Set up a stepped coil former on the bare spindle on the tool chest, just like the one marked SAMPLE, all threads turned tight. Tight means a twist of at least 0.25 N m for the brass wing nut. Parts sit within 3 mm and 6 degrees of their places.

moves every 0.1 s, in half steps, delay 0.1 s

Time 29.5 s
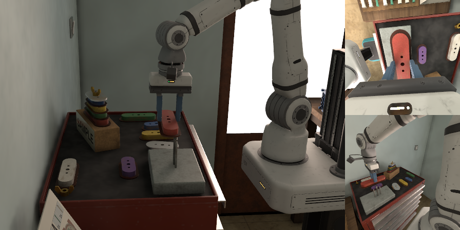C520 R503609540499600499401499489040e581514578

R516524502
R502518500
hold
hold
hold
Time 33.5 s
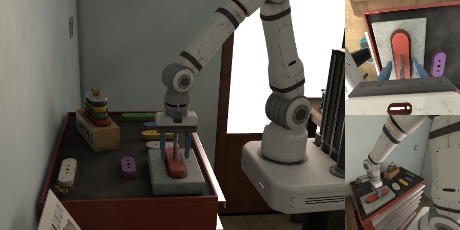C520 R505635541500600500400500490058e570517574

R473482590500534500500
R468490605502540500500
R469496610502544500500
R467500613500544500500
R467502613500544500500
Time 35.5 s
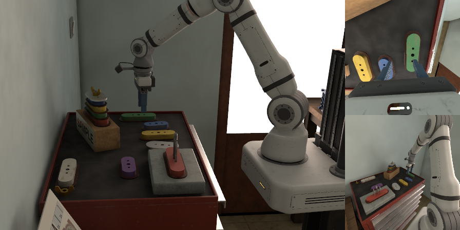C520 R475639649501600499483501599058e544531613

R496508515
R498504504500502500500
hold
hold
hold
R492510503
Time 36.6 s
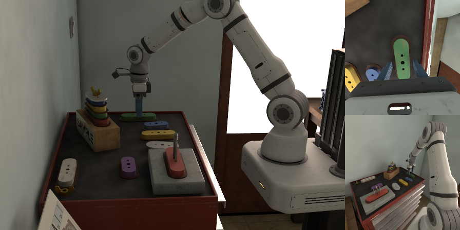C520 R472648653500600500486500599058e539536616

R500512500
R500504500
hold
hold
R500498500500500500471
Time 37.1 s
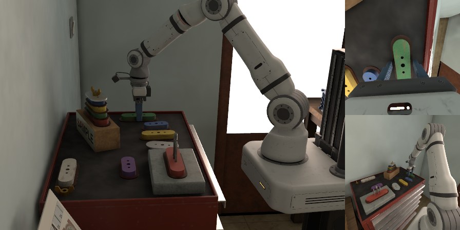C520 R472650653500600500486500599058e538536617

hold
hold
R500500500
hold
hold
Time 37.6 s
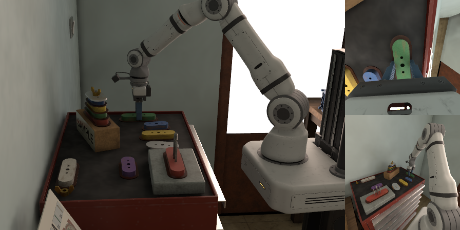C520 R472650653500600500486500599040e538536616

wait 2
R500480498
R503460492500498500500
R510440469500488500500
R519434441500476500500
R524436419500468500500
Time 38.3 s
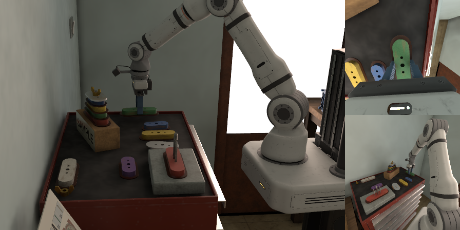C520 R474639647500600500477500597040e544530611

R529446408500464500500
R530456402500462500500
R532460399500460498500
R532462397500460498500
R532464397498460500500
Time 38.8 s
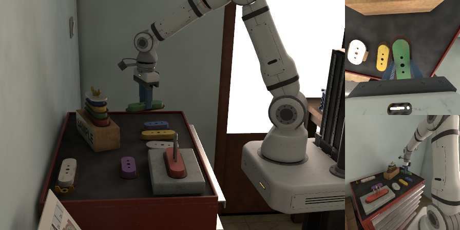C520 R481627621500600501446499584040e558521597

R532468397498460500500
R532470397500458498500
R532470395500458498500
R532472395498460500500
R532472395498460500500
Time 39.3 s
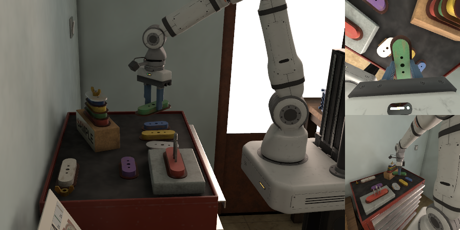C520 R489619594500600500419500559040e571516588

R532474395498458500500
R532474395500458498500
R532476395500458498500
R532476393498458500500
R532480393498458500500
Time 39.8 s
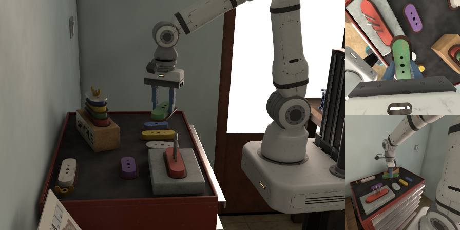C520 R498612564500600500402499521040e580514583

R534482393498460500500
R532488395500460498500
R527498408500464498500
R521508427498470498500
R511518456498482500500
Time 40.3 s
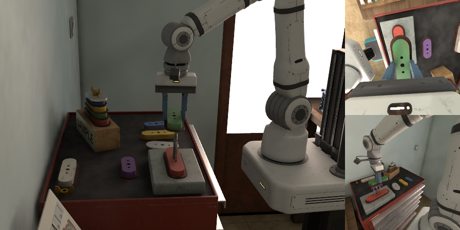C520 R505611543500600501400500491040e582514579

R504522479
R501516494
hold
hold
hold
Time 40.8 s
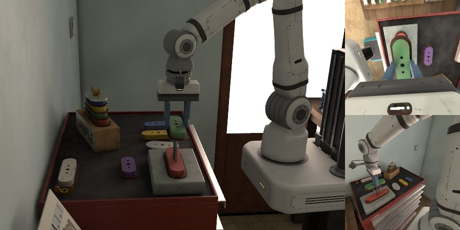C520 R506614540500600500401500488040e580514578

R498504500
R498510500
R500512500
R500510500
R500506500
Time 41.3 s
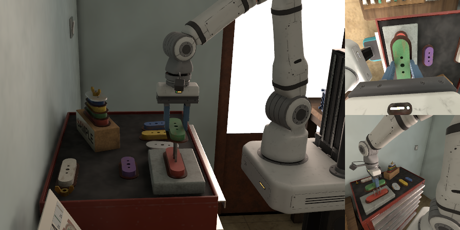C520 R505616540500600500401500488040e579515578

R500506500
hold
hold
hold
R500512500
R500528500
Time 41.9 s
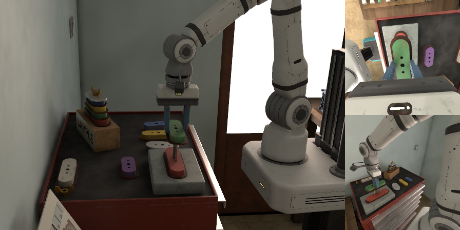C520 R505618540500600500401500488040e578515577

R500540500
R500544500
R500546500
R500544500
R500542500
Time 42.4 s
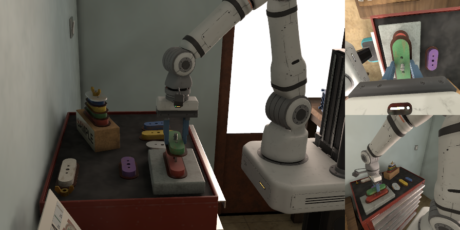C520 R505628540500600500401500488040e573516574

R500536500
R500528500
R500516500
R500506500
R500502500
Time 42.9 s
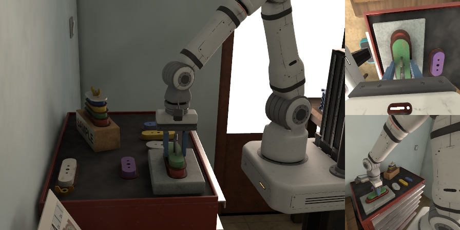C520 R505636540500600500401500488040e569517572

hold
hold
R500502500500500500512
hold
hold
hold
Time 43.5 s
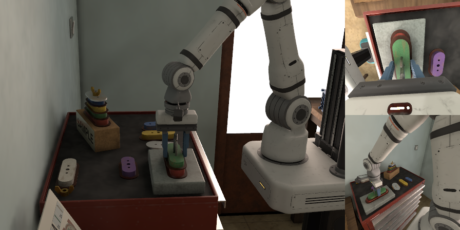C520 R505636540500600500401500488052e569517572

hold
hold
R500482502500500500506
R499462506500502500500
R495452527500516500500
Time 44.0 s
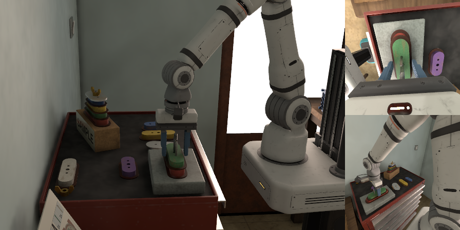C520 R505631541500600500401500490058e571517574

R490456554500532500500
R485472580500550500500
R481488597500560500500
R480504605500564500500
R478514605502566500500
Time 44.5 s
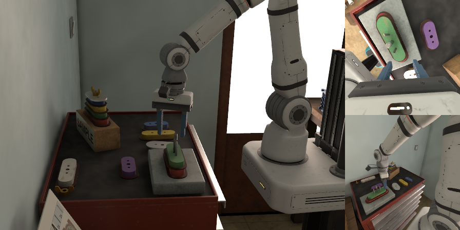C520 R502626561500600499405500532058e576515581

R478518605502566500500
R480522605502564500500
R480524605500564500500
R480526603500564500500
R480528603502564500500
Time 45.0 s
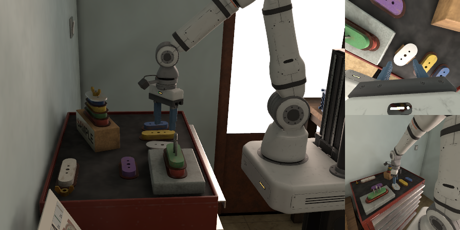C520 R496633591500600499444501583058e570516586

R482530599502562500500
R482530589502554500500
R485528572502544500500
R490526550502530500500
R493520529500518502500
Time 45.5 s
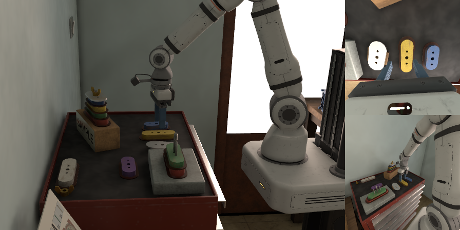C520 R493639608501600500479501598058e561519593

R497512512500508502500
R500504504
R500500500502500500500
hold
hold
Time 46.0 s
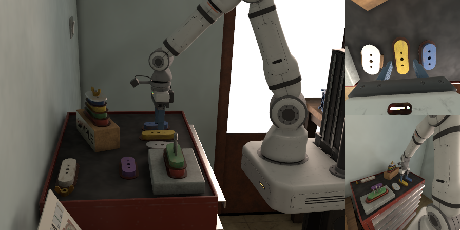C520 R493641610500600500483500599058e560520594

hold
R498514498
R498526496
R498534498
R500532500
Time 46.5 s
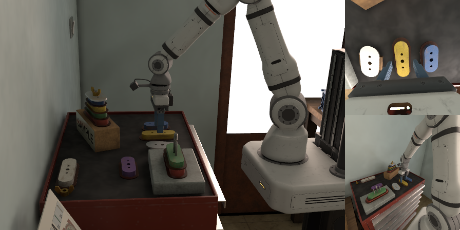C520 R492645610500600500483500599058e557521594

R502526500
R500518500
R500510500
hold
hold
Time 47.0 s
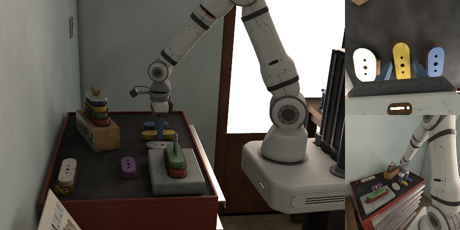C520 R492650610500600500483500599058e554522595

hold
R500500500500500500472
hold
hold
hold
hold
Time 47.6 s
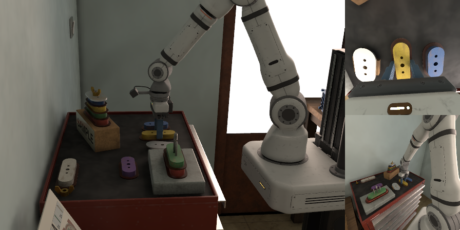C520 R492650610500600500483500599040e554522595

hold
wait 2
R500480498
R501460494500498500500
R505438477500486500500
R509426459500474500500
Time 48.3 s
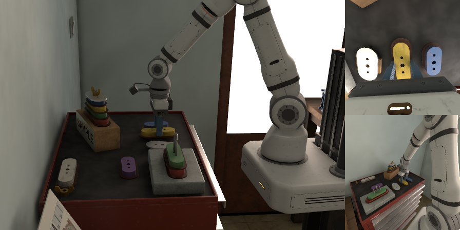C520 R493644609500600500481500598040e559520593

R513424438500460500500
R517430423500452500500
R518440413500446498500
R519446409500444498500
R519448407498444498500
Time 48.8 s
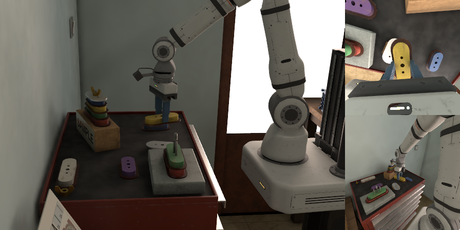C520 R496626590500600501444499583040e574515586

R519450407498442500500
R519454407498440500500
R519458405500440500500
R518460401500440498500
R518462401500438498500
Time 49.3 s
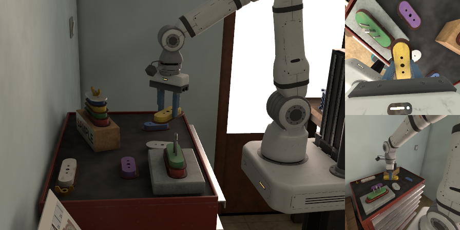C520 R501614566500600501410499543040e583514583

R518470401498438500500
R519482405498440500500
R517502419498450500500
R511520440500462498500
R506530467500480498500
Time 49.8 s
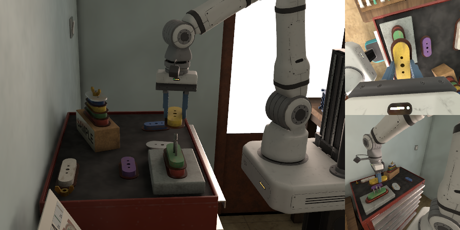C520 R505610543500600500400500494040e582514579

R500528486498492500500
R500516498
hold
hold
R500500500
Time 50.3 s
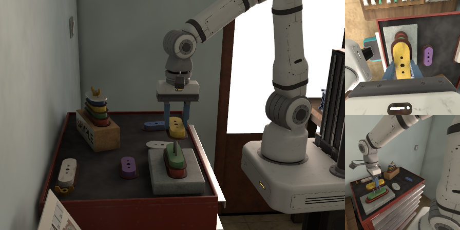C520 R505614540500600500401500488040e580514578

hold
R500504500
R502510500
R502510500
R500508500
R500506500
R500508500
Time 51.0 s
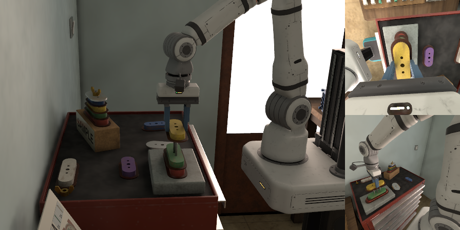C520 R505617540500600500401500488040e579515577

hold
hold
hold
R500514500
R500528500
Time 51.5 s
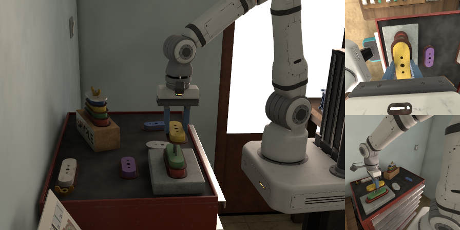C520 R506619540500600500401500488040e578515577

R500540500
R500544500
R500544500
R500538500
R500526500
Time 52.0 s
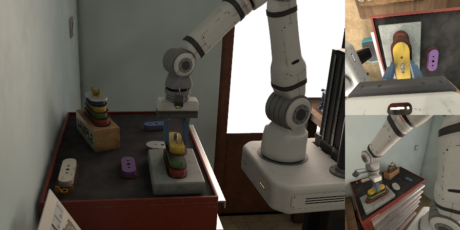C520 R505629540500600500401500488040e573516574

R500516500
R500508500
hold
hold
R500504500500500500512
hold
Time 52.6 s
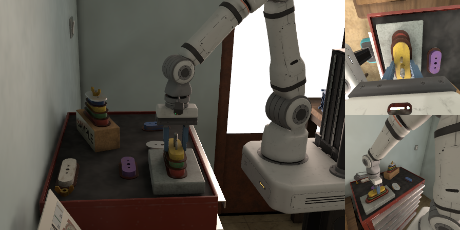C520 R505631540500600500401500488040e572516574

hold
hold
hold
hold
hold
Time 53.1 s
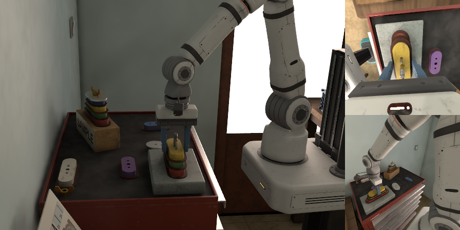C520 R505632540500600500401500488052e572517574

hold
R500482500500500500506
R501464506500502500500
R495454529500512500500
R491458556500524500500
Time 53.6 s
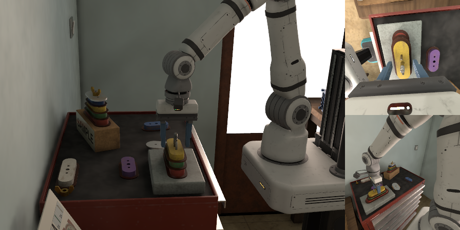C520 R505626542500600500400500491058e575515576

R485474580500536500500
R483490597502544500500
R480502603502546500500
R480510605500546500500
R480516605500546500500
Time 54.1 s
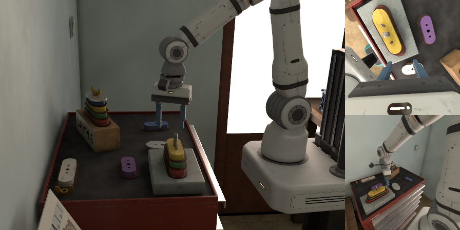C520 R501623566500600499404500528058e578514582

R482518605502548500500
R480520603502546500500
R480522603502546500500
R480524605502546500500
R480526605502546500500
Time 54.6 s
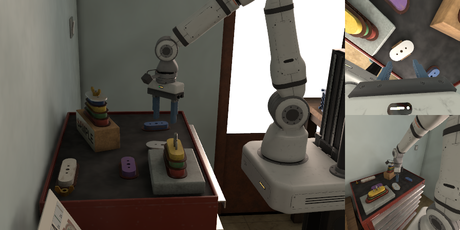C520 R496629596500600499427501568058e572516588

R482526603502546500500
R482526603502546500500
R480528601502546502500
R482530599500544502500
R484528588500538500500
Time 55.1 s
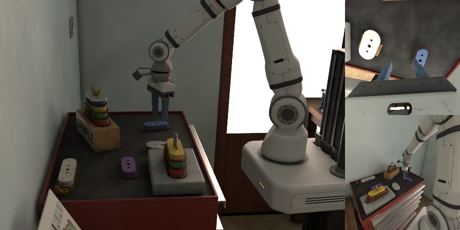C520 R492636622500600499460501592058e562519597

R487526574502532500500
R490524550502522500500
R493520529502512500500
R497512512502506500500
hold
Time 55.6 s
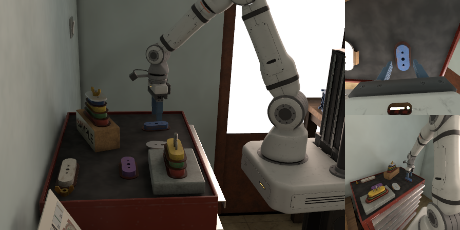C520 R490641632500600500474500596058e556523603

hold
hold
hold
R500512498
R498526498
R498532498
